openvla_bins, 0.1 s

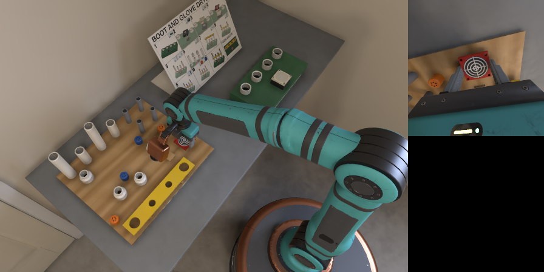R -74 13 1098, 0 50 86, 79 53 -31, 59. Base. Camera 989, 0 -50 -87

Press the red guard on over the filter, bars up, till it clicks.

130 125 123 128 128 130 109 128 128 128
